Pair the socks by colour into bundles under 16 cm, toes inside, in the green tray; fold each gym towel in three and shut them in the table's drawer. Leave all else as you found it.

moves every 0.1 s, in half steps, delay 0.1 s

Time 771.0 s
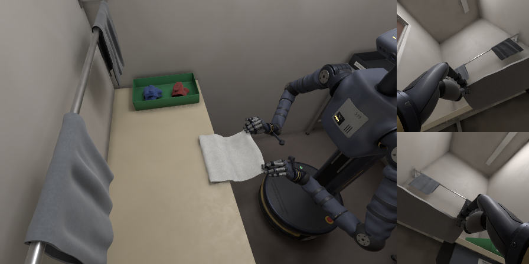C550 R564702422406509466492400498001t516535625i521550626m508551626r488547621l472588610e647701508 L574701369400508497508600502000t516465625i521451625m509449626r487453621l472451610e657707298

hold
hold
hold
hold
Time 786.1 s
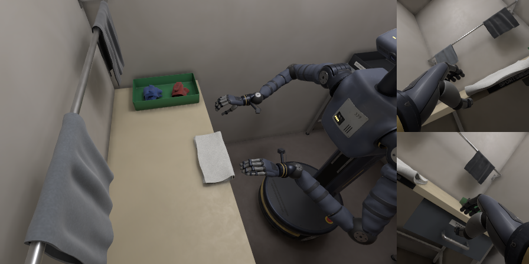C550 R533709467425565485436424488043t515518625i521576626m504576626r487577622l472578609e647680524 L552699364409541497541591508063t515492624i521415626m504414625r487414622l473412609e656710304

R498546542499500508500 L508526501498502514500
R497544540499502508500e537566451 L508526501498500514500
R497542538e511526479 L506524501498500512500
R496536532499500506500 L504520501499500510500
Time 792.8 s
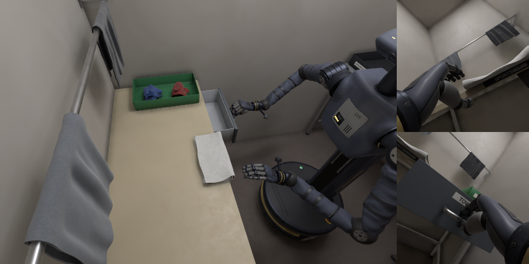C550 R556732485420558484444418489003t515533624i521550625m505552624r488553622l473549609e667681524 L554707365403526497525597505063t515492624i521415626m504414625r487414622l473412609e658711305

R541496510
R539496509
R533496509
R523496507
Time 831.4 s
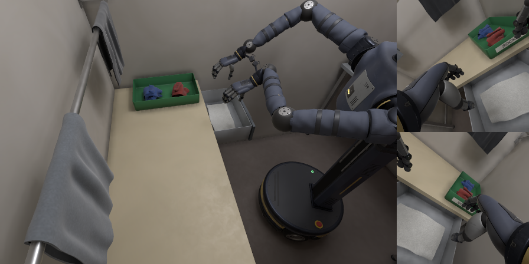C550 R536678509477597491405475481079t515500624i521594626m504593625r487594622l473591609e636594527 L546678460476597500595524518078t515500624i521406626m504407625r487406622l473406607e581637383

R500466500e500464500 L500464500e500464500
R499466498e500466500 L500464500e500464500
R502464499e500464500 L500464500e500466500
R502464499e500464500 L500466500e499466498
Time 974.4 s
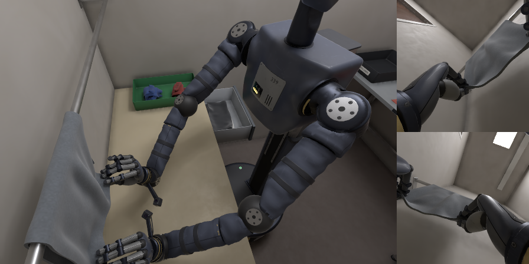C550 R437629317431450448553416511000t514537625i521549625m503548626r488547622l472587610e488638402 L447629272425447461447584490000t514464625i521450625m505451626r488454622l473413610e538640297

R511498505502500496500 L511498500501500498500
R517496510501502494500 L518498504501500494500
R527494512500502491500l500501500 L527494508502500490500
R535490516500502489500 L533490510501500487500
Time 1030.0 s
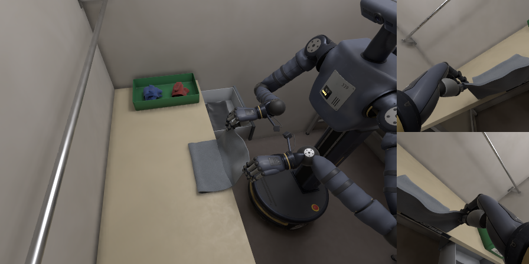C550 R536678407446584504417447484000t516545625i522556627m501550625r488547622l472549609e591684483 L547678350447585501584552517000t515451623i523445627m503455623r488453622l472451609e641652288

R460494495504498476500 L461494491504500478500
R460496495504498476500 L461496491506500479500
R460498495502500478500 L461498491506500479500
R460500495502500480500e471478480 L461500491506500479500e462482507
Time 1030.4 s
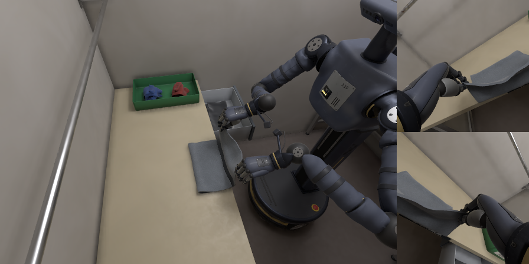C550 R528678406462592506409463482000t516545625i522556627m501550625r488547622l472549609e585680478 L539677348462592504591537518000t515451623i523445627m503455623r488453622l472451609e633649289

R462504495503500482500 L463504491503500482500
R464510497503500484500 L463508491503500484500
R464514495503500486500 L465514491503500484500
R466516496503500486500 L467518492503500486500
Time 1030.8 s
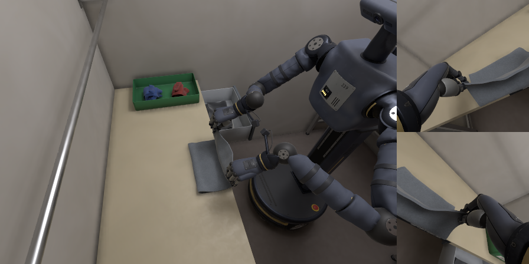C550 R520679405475597508404477481000t516545625i522556627m501550625r488547622l472549609e580676473 L531679346476597508596522519000t515451623i523445627m503455623r488453622l472451609e625647291

R468518496503500486500 L469522492503500486500
R468522496503500486500 L469520492503500486500
R469522494503500486500 L471520492503500486500
R469522494502500488500 L471524494503500486500
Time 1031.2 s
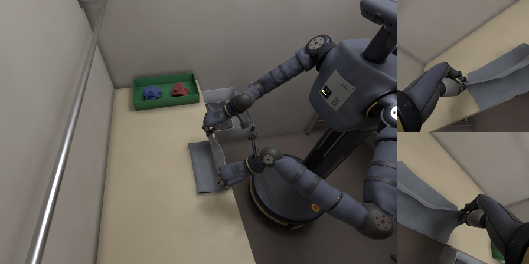C550 R513684404486599510402489481000t516546625i522556627m501550625r488547622l472549609e577673469 L525683345487599510597511519000t515451623i524444627m503455623r488453622l472451609e619647295

R472524495502500490500 L471524494502500490500
R472524497501500492500 L472524495501500492500
R474526495501500492500 L475526493501500492500
R474528495500500492500 L476528496501500492500
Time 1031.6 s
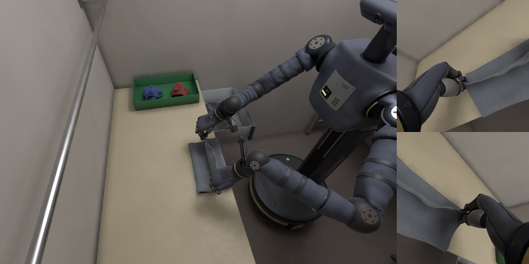C550 R507689403495599512402497481000t516546625i522557627m501550625r488547622l472549609e575670465 L518689343496599512598502519000t515451623i524444627m503455623r488453622l472451609e613647299

R476528496501500492500 L476528496501500494500
R478528496501500494500 L478528496501500494500
R482526497501500494500 L480528496501498494500e481498517
R484524497501500494500 L484524497501498494500
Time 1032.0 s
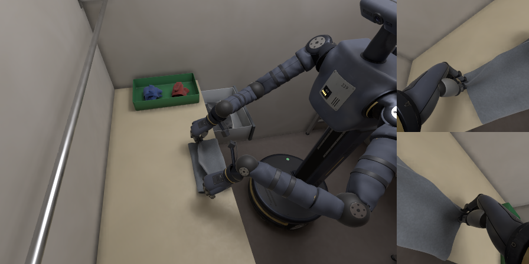C550 R502695402501599513402504481000t516546625i522557627m501550625r488547622l472549609e574668461 L513695342502599513598496519000t515451623i524444627m503455623r488453622l472451609e609649303

R488516498 L490514498499500496500
R494510499500500498500 L496510499
L498504500500500500500
L500502500
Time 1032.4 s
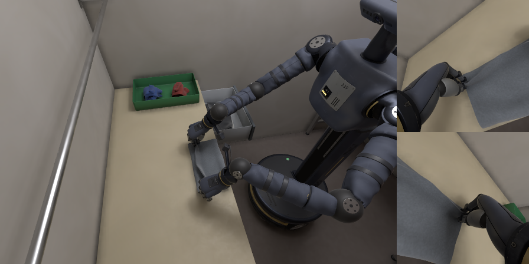C550 R499699402505599514402507481000t516546625i522557627m501550625r488547622l472549609e573666459 L511699342505599513598493519000t515451623i524444627m503455623r488453622l472451609e606649306

hold
hold
Rt504537479m503490494 L500498500i496524489
R500498500t502526487i498484493m503495496r499504500l499505501 L500496500t503481490i496516493m501499499r499495500l499495500
R500494500t500501497i499499498m502508501r499511501l499512501 L500494500t502504499i498502498m500489502r499486501l499489501
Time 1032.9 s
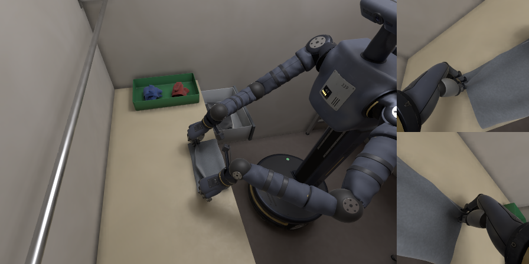C550 R499699402505599514402507481000t516546625i522557627m501550625r488547622l472549609e573666459 L511699342505599513598493519000t514450623i523444627m503455623r488453622l472451609e606649306

R500490500t499483500i499508498m502513500r499521502l500517500 L500492500t502516501i500490499m500481503r500484500l500483500
R500492500t498480500i498510499m501513500r500515500 L500492500t502521502i500489499m500483503r501490499l501488500
Rt498481500i499507498m501510499 L502494500t501524502i499492498m500489501r501493499l501494499
R502498500t499493500i500502500m501504500l501504500 Lt500511501i500498500m501496500r500496500l501496499
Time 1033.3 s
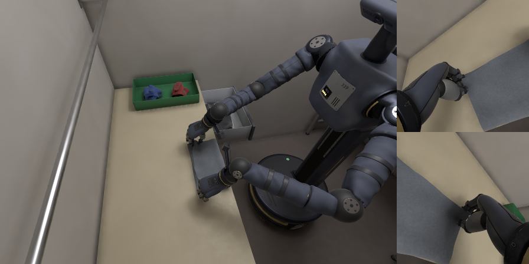C550 R499698402505599514402507481014t516534624i521564626m504562625r487565623l472565610e573666459 L511698342505599513598493519011t516463623i521436626m503438625r488438622l472436610e606648306

Rt500499500i500499500m500501500 Lt499503500i500501500
Lt499498500l500498500
L498500500
R496500499t500501500 L496500499
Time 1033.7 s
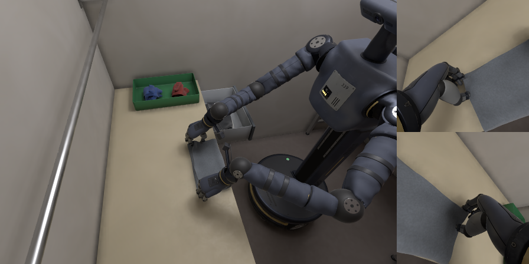C550 R499698402505599514402507481024t515527624i521566626m504566625r487567622l473568610e573666459 L511698342505599513598493519024t515473624i521434625m504434625r488434621l473432609e606648305

R492498499 L492500499
R484498497 L484498497
R478498496 L478498496
R472496495 L472496497
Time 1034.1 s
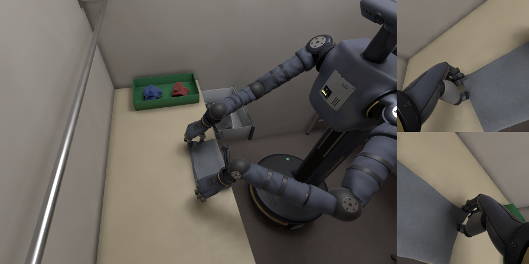C550 R497698401505599514402507481023t515528624i521566626m504566625r487567622l473569610e572664458 L509698341505599513598493519023t515472624i521434625m504434625r488434621l472432609e605648307

R471492494 L471492494
R472486495 L472486495
R478480496500500502500 L478480496
R486472497497500506500 L486472499499500506500
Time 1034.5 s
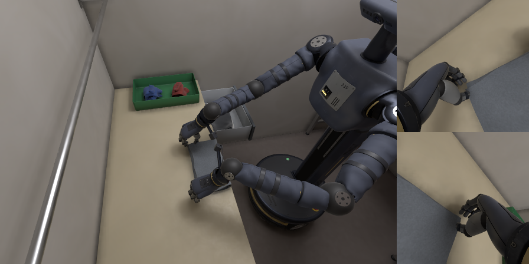C550 R491696400505599514402507481023t515528624i521566626m504566625r487567622l473569610e569659454 L503696340505599513598492519023t515472624i521434625m504434625r488434621l472432609e600646311

R496468499494500509500 L496470501496500509500
R508470500493500513500 L507468505495500513500
R516472501491500517500 L514470511495500517500
R520474502491500517500e510524534 L517476516497500516500
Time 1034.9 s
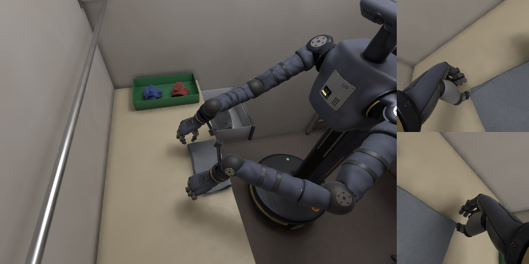C550 R490690399498599510402500481023t515528624i521566626m504566625r487567622l473569610e569659456 L501689340499599511598499519023t515472624i521434625m504434625r488434621l472432609e601645309

R524478501493500513500 L521480516497500514500
R524484501494500509500 L522482514496500511500
R520488500495500507500 L520488512499500508500
R514492501 L513492508499500504500
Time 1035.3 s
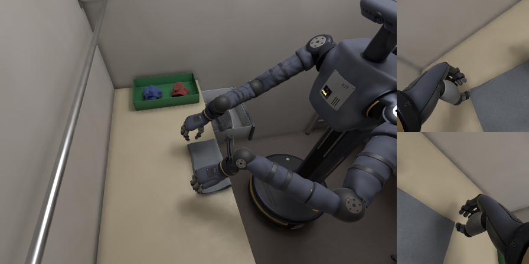C550 R494685399488599504402489481023t515528624i521566626m504566625r487567622l473569610e572665462 L505684344487599508598511519023t515472624i521434625m504434625r488434621l472432609e606646305

R510496502500500502500 L507496505
hold
L502500502500500500500
hold
